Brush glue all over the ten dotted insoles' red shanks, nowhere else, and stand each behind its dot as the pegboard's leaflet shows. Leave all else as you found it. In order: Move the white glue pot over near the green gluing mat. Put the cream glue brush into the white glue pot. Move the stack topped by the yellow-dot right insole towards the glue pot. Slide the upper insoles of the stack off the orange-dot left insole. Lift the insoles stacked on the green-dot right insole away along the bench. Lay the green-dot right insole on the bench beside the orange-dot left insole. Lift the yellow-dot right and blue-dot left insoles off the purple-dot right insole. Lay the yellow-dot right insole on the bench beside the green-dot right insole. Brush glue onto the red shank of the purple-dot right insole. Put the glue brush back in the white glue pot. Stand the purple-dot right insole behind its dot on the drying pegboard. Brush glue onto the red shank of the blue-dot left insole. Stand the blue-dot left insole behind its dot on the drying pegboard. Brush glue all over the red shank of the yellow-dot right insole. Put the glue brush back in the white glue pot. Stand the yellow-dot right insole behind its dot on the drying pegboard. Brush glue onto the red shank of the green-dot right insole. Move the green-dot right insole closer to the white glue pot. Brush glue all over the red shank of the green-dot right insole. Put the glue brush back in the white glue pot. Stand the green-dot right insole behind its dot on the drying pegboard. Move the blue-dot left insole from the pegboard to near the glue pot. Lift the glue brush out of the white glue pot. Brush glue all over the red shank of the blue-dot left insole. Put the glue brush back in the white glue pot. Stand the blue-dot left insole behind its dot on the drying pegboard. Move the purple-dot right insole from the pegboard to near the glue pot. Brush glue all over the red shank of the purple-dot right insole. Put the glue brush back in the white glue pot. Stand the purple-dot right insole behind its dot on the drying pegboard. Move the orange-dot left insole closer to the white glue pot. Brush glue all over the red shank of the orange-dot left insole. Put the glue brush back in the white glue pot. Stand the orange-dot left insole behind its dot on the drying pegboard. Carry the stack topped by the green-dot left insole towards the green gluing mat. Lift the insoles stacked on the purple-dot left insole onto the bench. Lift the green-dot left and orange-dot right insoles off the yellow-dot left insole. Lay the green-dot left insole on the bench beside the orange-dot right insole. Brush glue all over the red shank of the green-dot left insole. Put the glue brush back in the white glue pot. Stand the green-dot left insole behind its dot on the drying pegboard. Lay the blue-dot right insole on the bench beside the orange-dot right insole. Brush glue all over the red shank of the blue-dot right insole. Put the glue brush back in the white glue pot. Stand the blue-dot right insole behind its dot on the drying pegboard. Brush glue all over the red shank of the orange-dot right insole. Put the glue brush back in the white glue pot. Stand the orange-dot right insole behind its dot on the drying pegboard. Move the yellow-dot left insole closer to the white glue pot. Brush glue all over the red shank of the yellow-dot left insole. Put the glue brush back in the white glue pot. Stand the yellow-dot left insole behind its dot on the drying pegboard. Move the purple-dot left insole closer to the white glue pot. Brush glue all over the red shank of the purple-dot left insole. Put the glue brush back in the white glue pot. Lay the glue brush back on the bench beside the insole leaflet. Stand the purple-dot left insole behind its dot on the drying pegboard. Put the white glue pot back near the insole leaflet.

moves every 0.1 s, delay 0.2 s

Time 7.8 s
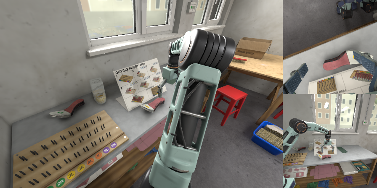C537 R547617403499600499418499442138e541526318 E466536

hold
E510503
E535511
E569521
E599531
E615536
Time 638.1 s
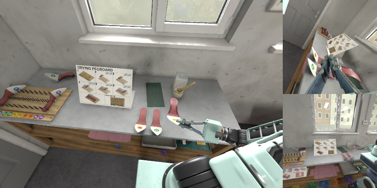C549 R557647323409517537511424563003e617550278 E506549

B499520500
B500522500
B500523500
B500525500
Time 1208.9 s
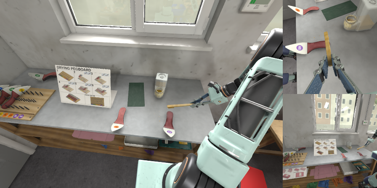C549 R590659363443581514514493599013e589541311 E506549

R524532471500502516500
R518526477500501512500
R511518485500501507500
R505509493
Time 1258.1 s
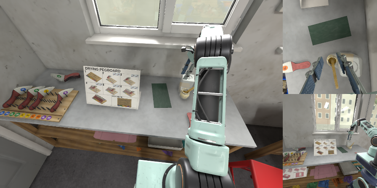C549 R580636410484599499495500600046e558550331 E506549

B500465500
B500467500
B500469500
B500472500
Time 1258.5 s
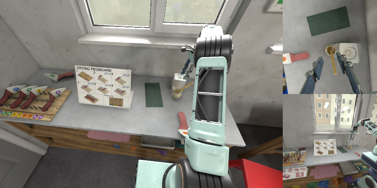C549 R580636410484599499495500600046e558550331 E506549

B500475500
B500478500
B500482500
B500487500
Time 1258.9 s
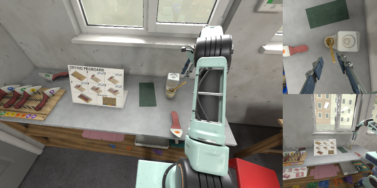C549 R580636410484599499495500600046e558550331 E506549

B500491500
hold
hold
hold
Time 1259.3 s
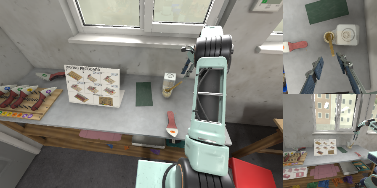C549 R580636410484599499495500600046e558550331 E506549

hold
hold
R500507502500500500490
R499515504
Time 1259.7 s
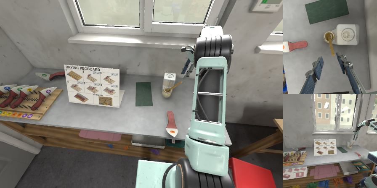C549 R580636410484599499495500600046e558550331 E506549

R500523506
R500526507
R499525505499499500500
R498523503
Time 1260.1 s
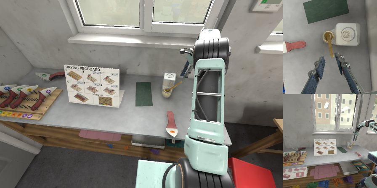C549 R580640412484599499495500600036e558553333 E506549

R497521501
R497519500
R497517500
R498513500
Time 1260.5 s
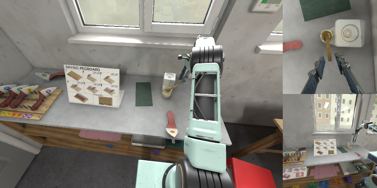C549 R579652413484599498494501600036e559560336 E506549

R499507500
R499502500
hold
R500500500
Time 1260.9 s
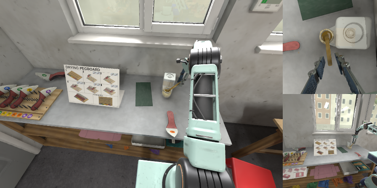C549 R578658413484599498494501600036e559562337 E506549

hold
R500500500500500500474
hold
R500500500
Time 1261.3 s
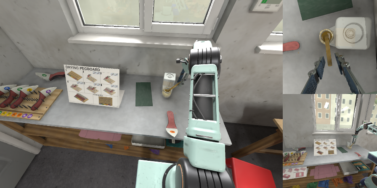C549 R578658413484599498494501600036e558562337 E506549

hold
hold
hold
R500500500500500499496
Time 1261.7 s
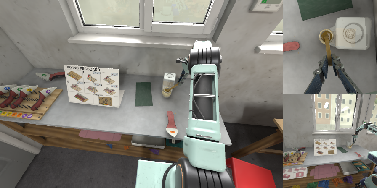C549 R578658413484599498494501600013e558561337 E506549

hold
R501500499500500500500
hold
R500500500
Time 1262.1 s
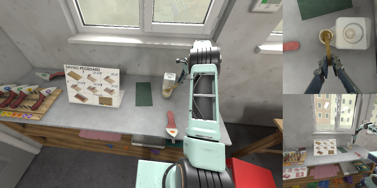C549 R578658413485599498494501600013e558561337 E506549

hold
hold
hold
hold
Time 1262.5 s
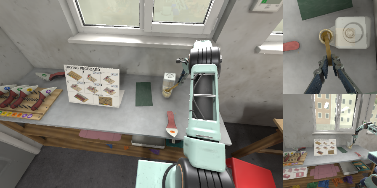C549 R578658413484599498494501600013e558561337 E506549

R499500500
hold
hold
hold
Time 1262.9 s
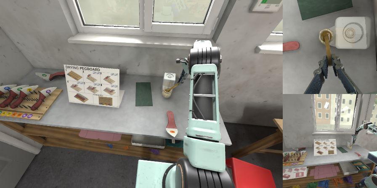C549 R578658413484599498494501600013e558561337 E506549

hold
hold
hold
hold
